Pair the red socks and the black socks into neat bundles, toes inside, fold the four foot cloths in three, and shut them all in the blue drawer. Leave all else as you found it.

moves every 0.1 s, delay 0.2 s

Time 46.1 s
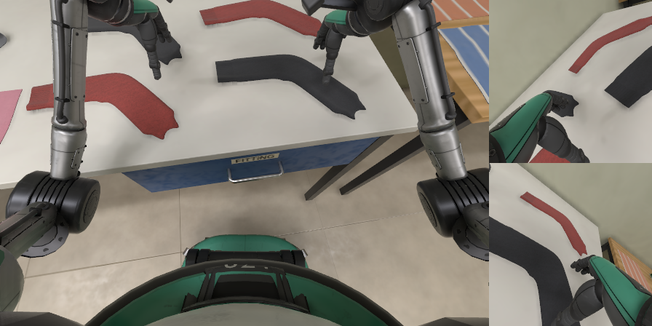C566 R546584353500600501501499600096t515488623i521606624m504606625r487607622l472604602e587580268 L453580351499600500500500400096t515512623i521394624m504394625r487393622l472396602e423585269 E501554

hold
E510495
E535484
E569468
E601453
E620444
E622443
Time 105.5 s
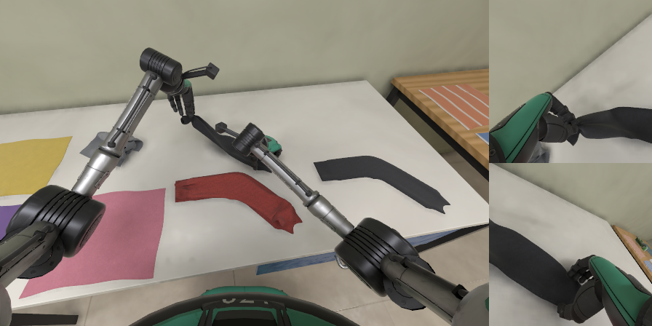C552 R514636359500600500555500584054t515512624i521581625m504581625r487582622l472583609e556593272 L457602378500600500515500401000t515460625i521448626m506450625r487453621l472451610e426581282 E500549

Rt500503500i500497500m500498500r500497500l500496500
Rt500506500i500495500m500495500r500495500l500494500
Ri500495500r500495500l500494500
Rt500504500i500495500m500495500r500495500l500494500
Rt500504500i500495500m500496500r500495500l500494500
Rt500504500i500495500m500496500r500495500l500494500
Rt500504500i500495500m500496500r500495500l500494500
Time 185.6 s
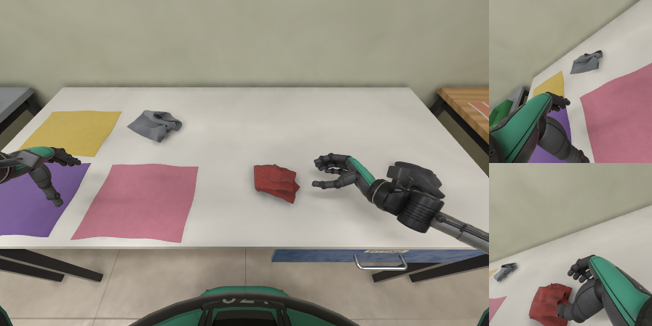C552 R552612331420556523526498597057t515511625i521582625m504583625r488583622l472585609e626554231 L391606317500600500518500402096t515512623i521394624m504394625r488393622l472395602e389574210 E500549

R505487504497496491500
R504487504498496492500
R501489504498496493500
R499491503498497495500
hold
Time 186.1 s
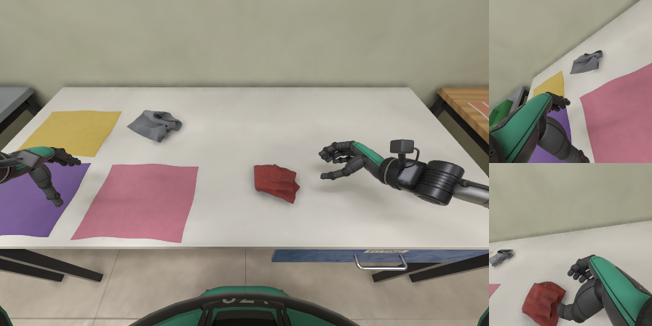C552 R554605333429569514518499598057t515511625i521582625m504583625r488583622l472585609e629540239 L391606317500600500518500402096t515512623i521394624m504394625r488393622l472395602e389574210 E500549

hold
hold
B500502500
B500508500
B500516500
B500525500
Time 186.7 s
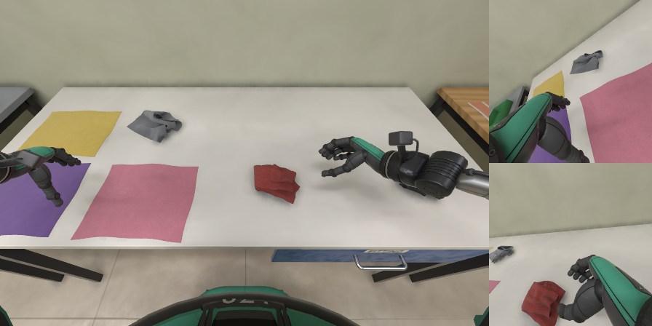C552 R553605333430570512517500599057t515511625i521582625m504583625r488583622l472585609e628540239 L391605317500600500518500402096t515512623i521394624m504394625r488393622l472395602e388574210 E500549

B500533501
B499540501
B499545501
B500550500
B500554500
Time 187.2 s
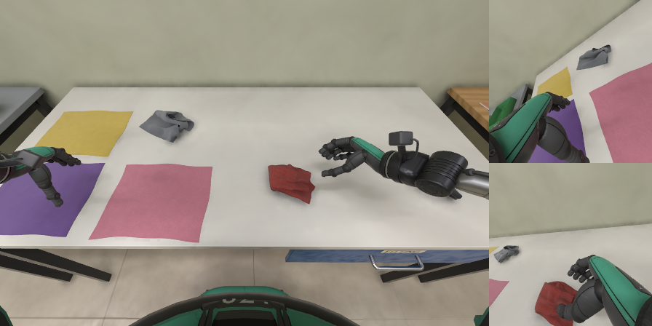C552 R554605333430571512517500599057t515511625i521582625m504583625r488583622l472585609e626540239 L391606317500600500518500402096t515512623i521394624m504394625r488393622l472395602e386574210 E500549

B499557501
B499558501
B500557501
B500555500
B500552500
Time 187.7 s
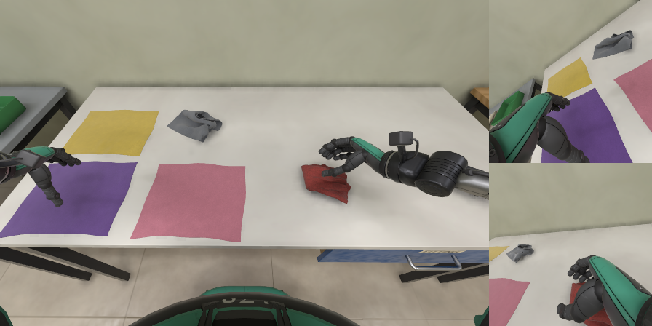C552 R554604333430571512517500599057t515511625i521582625m504583625r488583622l472585609e626540239 L391606317500600500518500402096t515512623i521394624m504394625r488393622l472395602e386574210 E500549

B499547500
B499542501
B500535501
B500528501
B500519500
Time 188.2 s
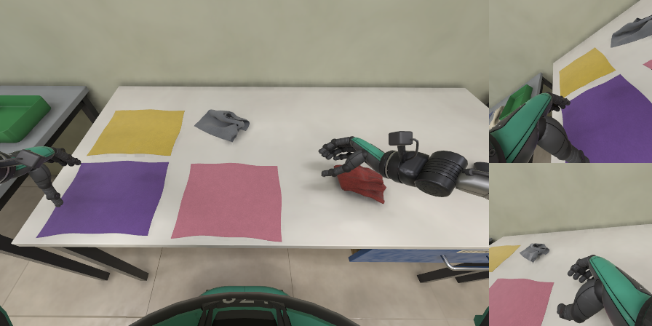C552 R554604333430571512517500599057t515511625i521582625m504583625r488583622l472585609e629540239 L392606317500600500518500402096t515512623i521394624m504394625r488393622l472395602e390574210 E500549

B500511500
hold
hold
hold
hold
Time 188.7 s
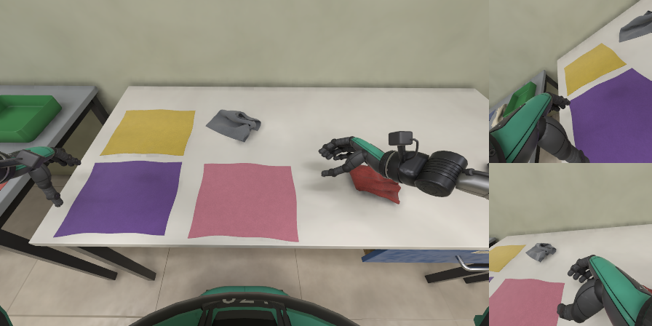C552 R554604333430571512517500599057t515511625i521582625m504583625r488583622l472585609e629540239 L391606317500600500518500402096t515512623i521394624m504394625r488393622l472395602e389574210 E500549

hold
R497499497501497499500t500502500i500497500m500497500r500497500l500498500 L505500499500503500500t500492502i500503501m500503500r500503500l500502501
R496499494502495497500t500505500i500495500m500495500r500495500l500496500 L512500498500506500500t500487501i500508501m500508500r500509500l500506503
R495500492503493496500i500495500m500495500r500495500 L517500497500508500500t500485501i500511501m500512500r500512500l500508504
R494500490503491496500t500500499i500500501m500499500r500496500l500497500 L519500497500509500500t500489500i500512500m500512500r500511500
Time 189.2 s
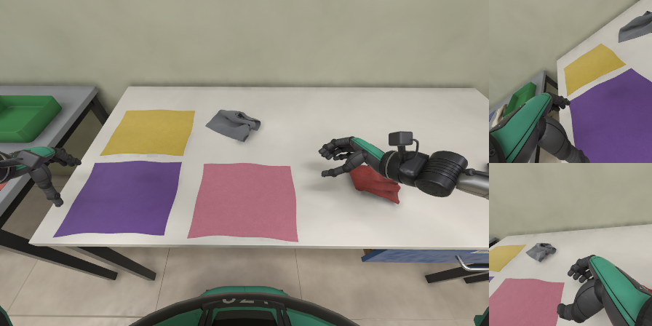C552 R553604332431571511514499599054t515512625i521581625m504581625r488582622l472583610e629539239 L393606317500600500515500401096t515508624i521396625m504396625r488395622l472397603e389574210 E500549

R492500489503490495500t501509499i500495500m500498500 L521500496501510500500t500489500i500511500m500512500r500511500l500506503
R491500489503490494500t500502500i500498500 L523500496501511500500t500488500i500511500m500512500r500511500l500508503
R491500488504489494500t500507499i500495499m500497499 L524501496500512499500t500489500i500512500m500512500r500512500l500512503
R491500487504487494500t500498500i500501500m500499500 L526501495500513499500t500496500i500510500m500506500r500510500
R490501486504486493500 L527502495500514500500t500498500i500505500m500505500r500505500l500506500
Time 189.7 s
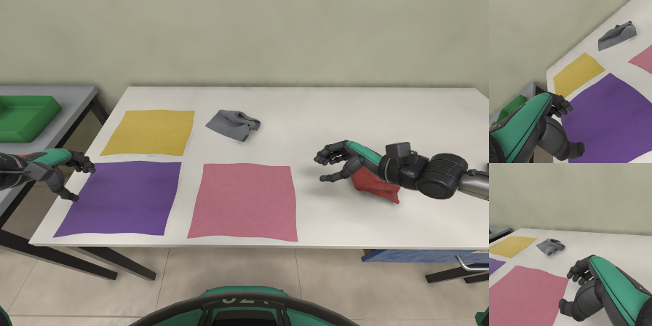C552 R549605326437578504495492600041t515520624i521575625m504576625r488577622l473579609e629538239 L405606315500600501495501400053t515486625i521418626m504418625r488417622l472412609e389574209 E500549

R489502486505486493500 L528502495500514500500t500498500m500501500r500503500l500506500
R489503486505486492500 L528503495500515499500t501485498i500507499m500505499
R489503486505485492500 L529504494501516499500t500501500i500501500m500501500
R488503486506484492500 L530504494501517499500t500503500m500501500
R488504485506484492500 L529504493501517500500e494493505
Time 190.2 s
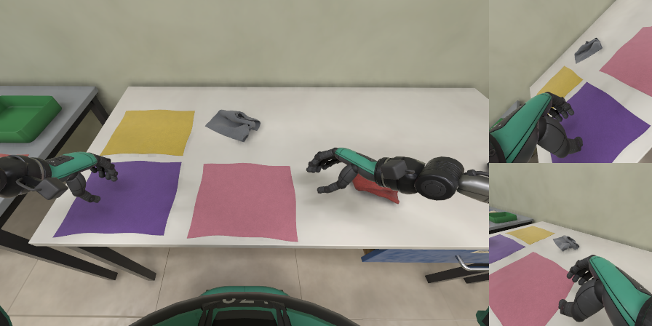C552 R545606319448585497472486595043t515518624i521576625m504576625r488577622l473579609e629538239 L418607312501600501471501404037t516477624i521427625m504423625r488423622l472421609e388572209 E500549

R488505485505484491500 L529505494500517500500
R489505486505484491500 L529506493500517499500
R489506487506483491500 L529506494501517499500
R489507487506483491500 L529507493501517499500
R488508487505484492500 L528507493500517500500
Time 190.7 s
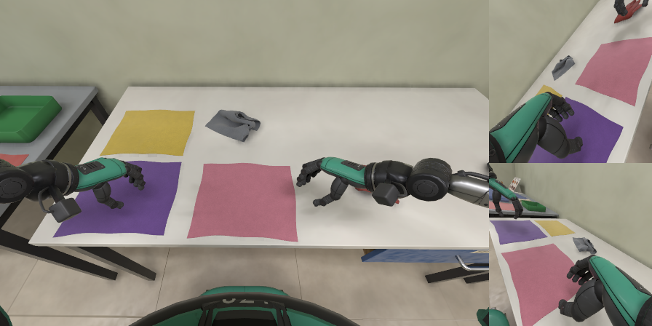C552 R540609312464593493443484581043t515518624i521576625m504576625r488577622l473579609e628542240 L434610309501600501443502418044t515483624i521424626m504423625r488423622l472421609e384569213 E500549

R489508487505484492500 L527508493500517500500
R489508488506484491500 L526508494501517499500
R490509489506484491500 L526508494501517499500
R490509489505484492500 L524509493500517499500
R490509489505485492500 L523509493500516499500
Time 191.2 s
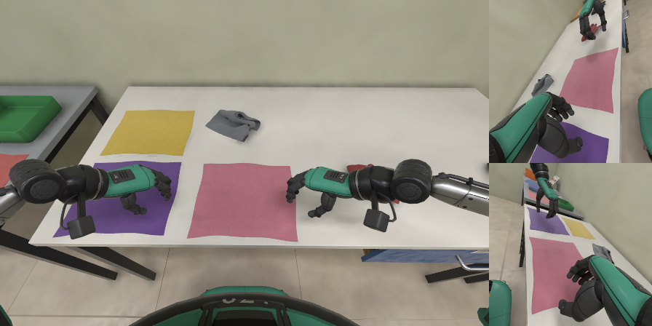C552 R534614305481598495420488559043t515518624i521576625m504576625r488577622l473579609e626549244 L448614305502600502421503439044t515483624i521424626m504423625r488423622l472421609e381567222 E500549

R490509490505486492500 L522509494500515499500
R491510490505486493500 L522510494501515499500
R492512491503487496500 L520512494501514500500
R494514493501488498500 L519514494500512500500
R494517494500489499500 L517516495500511500500
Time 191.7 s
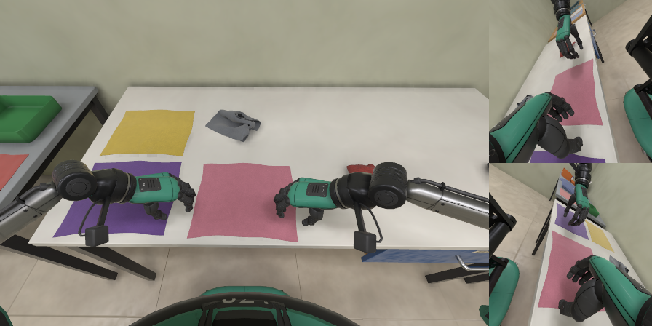C552 R530619300496600501406496534043t515518624i521576625m504576625r488577622l473579609e623557247 L460620302503600501407503464044t515483624i521424626m504423625r488423622l472421609e384572230 E500549

R495519494500490500500 L515519495500510499500
R495520495500491500500 L512520495500509499500
R496519496500492500500 L511519496500508500500
R496517496500493500500 L509517496500507500500
R497514497500494501500 L508514497500506500500
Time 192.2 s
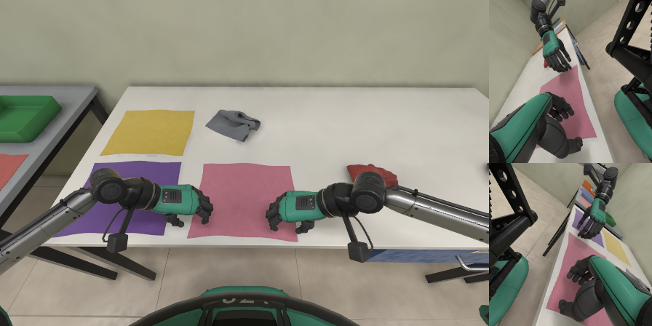C552 R527629297497600500401497516043t515518624i521576625m504576625r488577622l473579609e620563250 L468629299503600501402504482044t515483624i521424626m504423625r488423622l472421609e389579234 E500549

R498508498 L505508498
hold
hold
hold
hold
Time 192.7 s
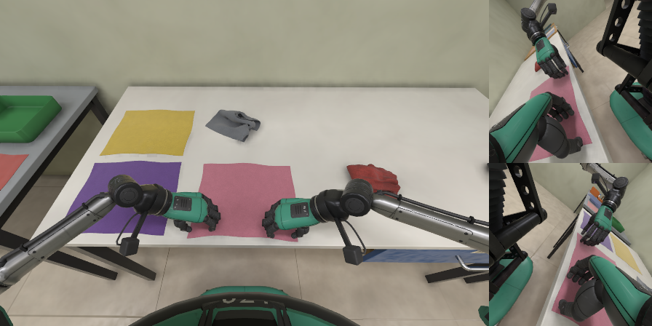C552 R526634296496600500401496510043t515518624i521576625m504576625r488577622l473579609e619566250 L470634298503600500401503489044t515483624i521424626m504423625r488423622l472421609e391582235 E500549

hold
R501500501
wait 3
R500501501 L501502499
R501504502 L502505498
R501505502 L503506498
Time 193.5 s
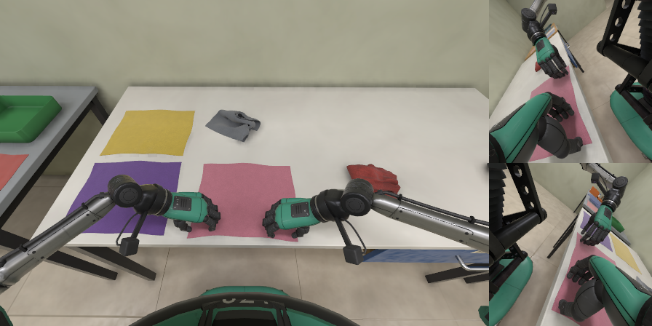C552 R526634297496600500401496510043t515518624i521576625m504576625r488577622l473579609e619566250 L471635298503600500401503489044t515483624i521424626m504423625r488423622l472421609e391582235 E500549

R501505502 L504505498
R500503501 L503503499
hold
Rt499499501 Lt500499500
hold
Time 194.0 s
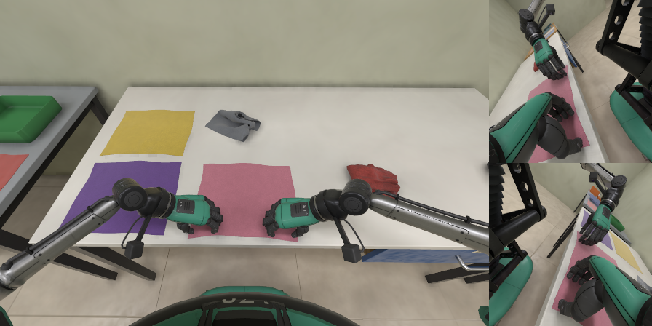C552 R527636297497600500401497510043t516518624i521576625m504576625r488577622l473579609e618566250 L472636297503600500401503489045t515483624i521424626m504423625r488423622l472421609e392583235 E500549

Rt499502500i500497500m500497500r500496499l500499500 Lt500497500i500503500m500503500r500503500l500502500
R499502500t499505500i500495500m500495500r500494499l500496500 L501501500t500495500i500506500m500505500r500505500l500504500
R498502501i500495500m500495500 L502501500r500505500l500504500
R497502501i500495500m500495500r500496500l500496500 L503501501t500495500i500506500m500505500r500505500l500504500
R497502500500500500500t500505500i500495500m500495500r500496500l500496500 L503501501t501496500i500506500m500505500r500505500l500504500
R497502500t500505500i500495500m500495500r500496500l500496500 L503501501t501496500i500506500m500505500r500506500l500505500
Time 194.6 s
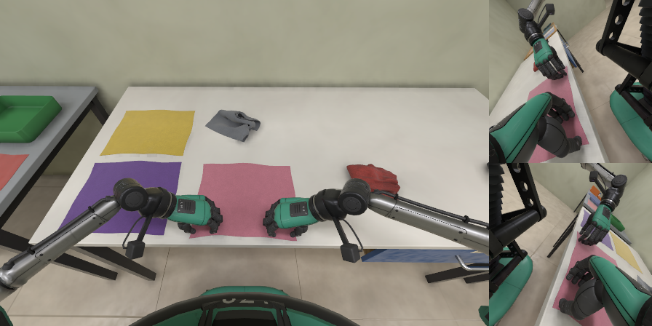C552 R526636298497600500401497510035t515520625i521570625m504570625r488570621l473575609e618567251 L473636297503600500401503489035t514480624i521431626m504429625r488429622l473426609e393583235 E500549

R496502500t500505500i500495500m500495500r500496500l500496500 L503501500t500495500i500506500m500505500r500506500l500505500
R497502500t500506500i500495500m500495500r500496500l500496500 L503501500i500506500m500505500r500506500l500505500
R497502500t500506500i500494500m500495500r500496500l500495500 L503501500t500495500i500506500m500505500r500506500l500505500
R497502500t500506500i500494500m500495500r500496500l500495500 L503502501t500495500i500506500m500505500r500506500l500505500
R496502500t500507500i500494500m500495500r500496500l500495500 L503502501t500495500i500506500m500505500r500506500l500506500
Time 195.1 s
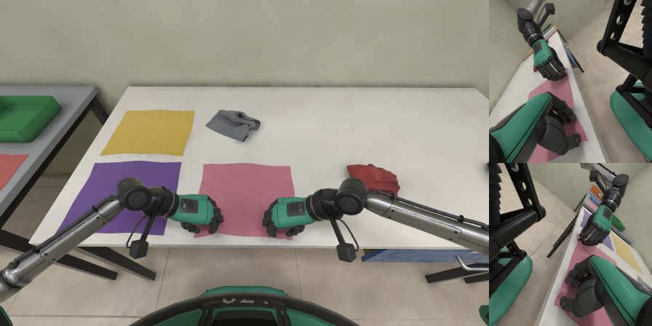C552 R525636298497600500401497510021t515526625i521562626m504562625r488564621l473569610e617568252 L474636297503600500401503489021t515475624i521440626m504437625r488438622l472433609e394584236 E500549

R496502500t500507500i500494500m500495500r500496500l500494500 L503501500t500494500i500507500m500505500r500506500l500506500
R497502501t501507500i500494500m500495500r500496500l500494500 L503501500t500494500i500507499m500505500r500506500l500506500
R497502501t501507500i500494500m500495500r500496500l500494500 L503501501t501494500i500508498m500505500r500506500l500506500
R497502500t500507499i500493499m500495500r500496500l500494500 L503501501t501494500m500505500r500506500l500506500
R497502500t500507499i500494498m500495500r500496500l500494500 L503501500t500494500m500505500r500505499l500506500
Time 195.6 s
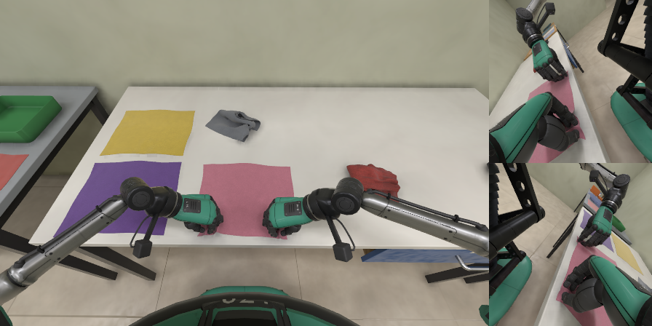C552 R523636298497600500401497510003t515535625i521552626m504553626r488557621l473558610e616569252 L476636298503600500401503489003t515467625i521452625m504446625r488449622l472444610e395585236 E500549

R497502500t500507500m500495500r500496500l500494500 L503501500t500493500m500505500l500506500
Rt501510497i499495498m500498499r500493500l500493500 Lt500492499m500505500
Rt503526489i498487494m500494496r500493500 Lt502488497i499506498m500503499r500501500
Rt505539480i497480490m501489494 L500502501t503473489i498514494m501507496
Rt506542477i497479489m501489494 Lt506461480i497521490m501510494
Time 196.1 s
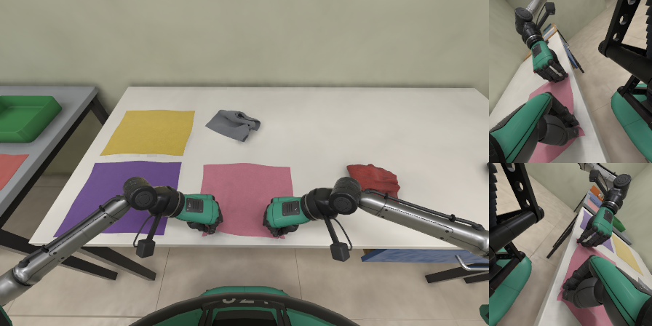C552 R522636298497600500401497510000t514537625i521547625m504549625r488549622l472550610e615570253 L477636298503600500401503489000t514464626i521451625m504451626r488453621l472451610e395586237 E500549

Rt506541478 Lt507458477i497523488m501511494
Lt507459477
R500502500
hold
L499501500m501511494
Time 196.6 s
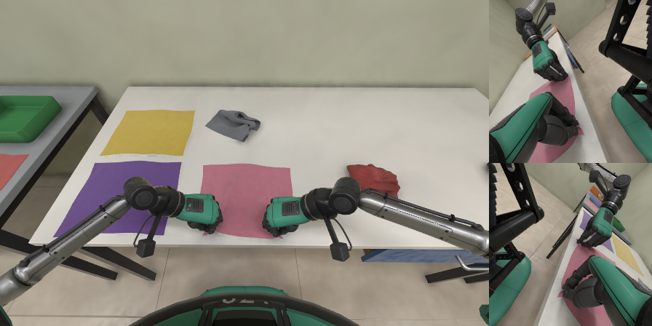C552 R522636298497600500401497510000t515539625i521547624m508550626r488547621l473549610e615570253 L477636298504600500401504489000t514462625i522452625m504452625r488453621l472451610e396586237 E500549

R500497502498500500500 L499496502498500500500
R500491505497500500500 L499491505497500500500t506459478
R500486508496500500500 L500486508495500500500
R500485509494500500500 L500485509494500500500
R501486511492500500500 L501486510493500500500
R501488512491500500500 L501488512491500500500
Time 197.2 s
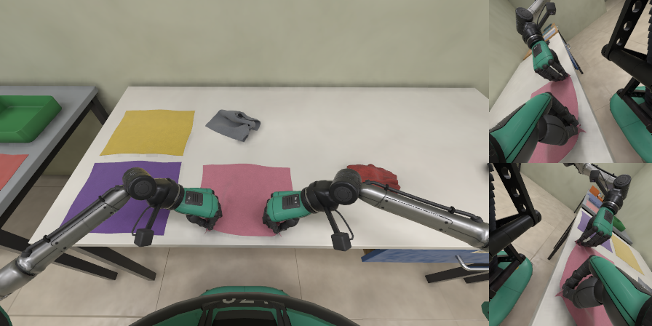C552 R522631300497600494401497510000t515539625i521547624m508550626r488547621l473549610e615569255 L477631300503600494401503489000t514461625i522451625m503452625r488453621l472451610e397586241 E500549

R501490514490500500500 L500490514489500500500
R501492516488500500500 L500491516488500500500
R500493518487500500500e487502521 L501492517488500500500
R500494518487500500500e485502521 L501493518488500500500
R501496518488500500500 L500496517487500500500
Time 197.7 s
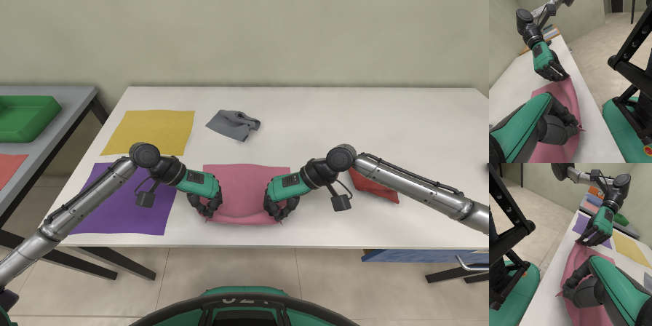C552 R522626307497597475401499510000t515539625i521547624m508550626r488547621l473549610e609571264 L477626307503597475401500488000t514461625i522451625m503452625r488453621l472451610e403587253 E500549

R501498517487500499500 L500498517487500500500
R501500516487500499500 L501500515487500500500
R500502515487500500500 L501501515487500500500
R500503514487500500500 L501502514487500500500
R500503513487500500500 L501503514488500500500
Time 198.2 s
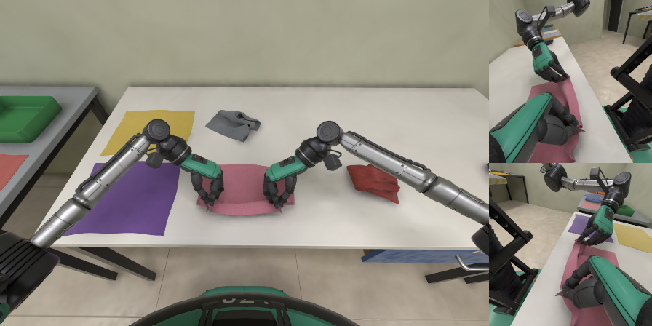C552 R523625316497587450401502510000t515539625i521547624m508550626r488547621l473549610e600573273 L477626316504587450401498488000t514461625i522451625m503452626r488453621l472451610e412587266 E500549

R501503513488500499500 L501503512489500500500
R501504513489500499500 L500504512489500500500
R500504512490500500500 L500504512489500500500
R500505511490500500500 L500505511490500500500
R500506511491500500500 L501506510491500500500
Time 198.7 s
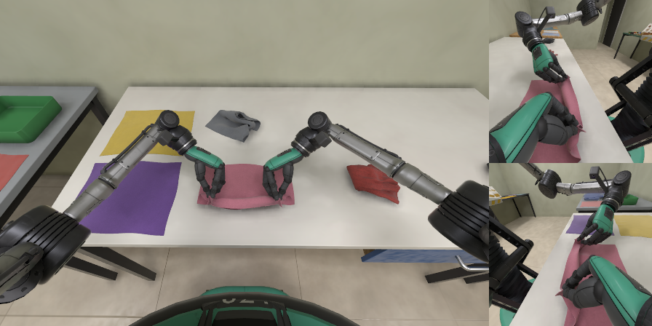C552 R523626321497576435401504509000t515539625i521547624m508550626r488547621l473549610e588575282 L477627321504575434401496489000t513461625i522451625m503452626r488453621l472451610e421584276 E500549

R500507510492500500500 L501506509492500500500
R500507508493500499500 L500506508493500500500
R500505506495500499500 L500505506495500500500
R500502503497500500500 L500503503
hold
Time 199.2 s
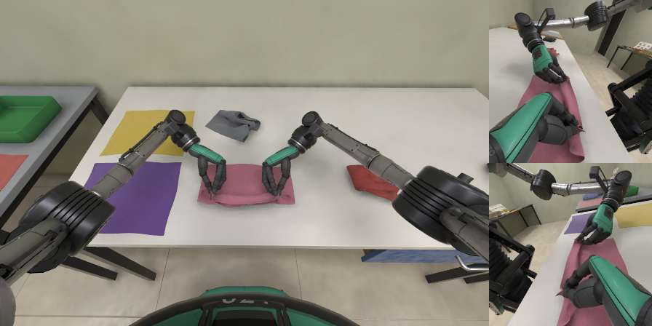C552 R523629325497565424401506509000t515539625i521547624m508550626r488547621l473549610e576574288 L477630325505565424401495489000t513461625i522451625m503452626r488453621l472451610e431580284 E500549

L500500500500500501500
R500500500
hold
hold
L500499500
hold
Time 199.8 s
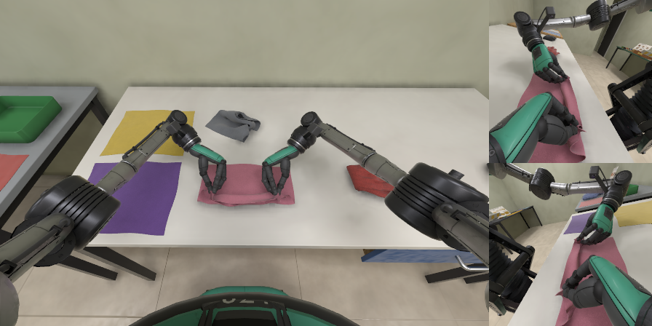C552 R523629326497565424401506509000t515539625i521547624m508550626r488547621l473549610e575574288 L477630325504565424401494489000t513461625i522451625m503452626r488453621l472451610e431579285 E500549

hold
hold
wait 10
R501498501494502497500 L500498501494499502500
R502497503488503495500 L499497503488497504500
R502496505486504494500 L499496504486496506500
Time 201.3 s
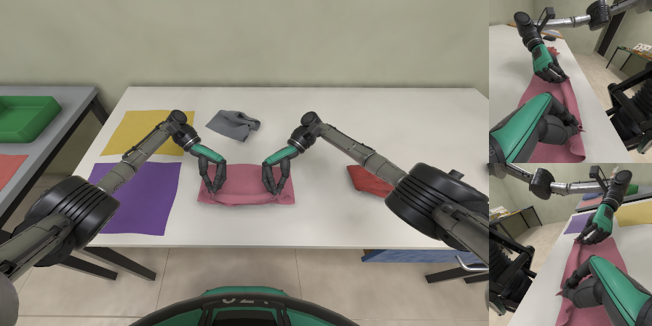C552 R523629326497562422401508509000t515539625i521547624m508550626r488547621l473549610e574574289 L477630326504562422401493489000t513461625i522451625m503452626r488453621l472451610e432579286 E500549

R501496504487504494500 L498497504487497506500
R501497502492502496500 L499497502492498504500
hold
hold
hold
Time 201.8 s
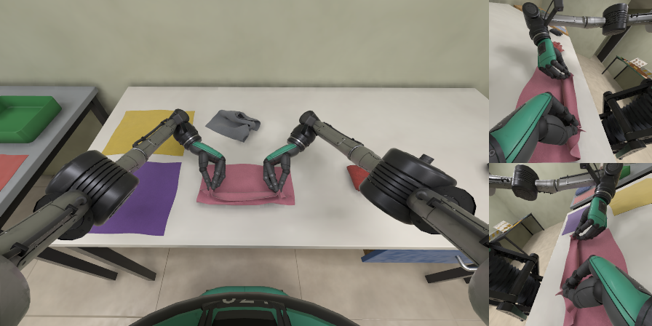C552 R524627327497548412402517512000t515540625i521547624m508550626r488547621l473549610e563570293 L477628327504548412402483486000t513461625i522451625m503452626r488453621l472451610e440572292 E500549

hold
R501500500t505538479i497480489l500501500 L499500500
R502500501t503526488i499493497m497495496r499507501l498507501 L497500501t505473487i498511494m501503496r499493501l498494501
R503500501t501501497i500510500m497510499r499516501l497516501 L497500501t503499497i499491500m501486499r499483501l498482501
R502499501t500482500i501524501m498519500r499527502l499522500 L497499501t502518500i500481500m500474502r500473502l500479500
R502499501t501477501i499524500m499523500r500517500l501521499 L497499501t502524501i499480500m501479500r500482500l501484499
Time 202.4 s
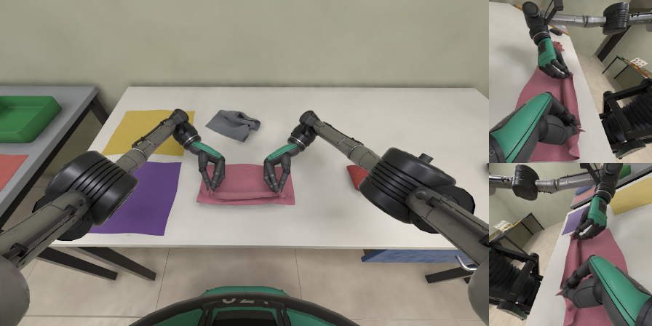C552 R524627327498548412402517512000t515540624i522548625m506552626r487551622l472553610e563570294 L476628327504548412402483486000t513460624i522449626m503449625r487449622l471447610e441571292 E500549

R503499501t500479501i499519500m499515500r501508499l502512499 L497499501i500482500m501487500r501492499
R503500501t500492500i499507500r501504498l501505499 L498500501t500508500i500491500m501497499r501496498l501493499
R503500501t500499500m500501500 L498500501t500501500i500497500m500499500
R502500501r500503500 L497500501r500498500
R503500501 L497500501e504494504
